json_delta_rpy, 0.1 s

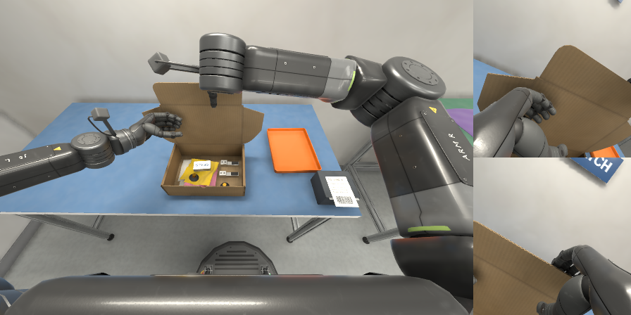R 498 66 1136, 34 14 -93, 94 -1 34, 50, tips 15 14 125, 21 80 125, 4 79 125, -12 79 122, -28 82 110. L 475 196 1031, 22 -91 -36, -97 -24 0, 50, tips 15 -14 124, 21 -79 125, 4 -79 125, -13 -80 122, -28 -82 110. Base. Head 0 52. Camera 81 2 1391, 60 0 -80, 0 -100 0

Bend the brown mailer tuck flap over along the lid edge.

{"right": {"position": {"x": -2.6, "y": 0.0, "z": -0.3}}}
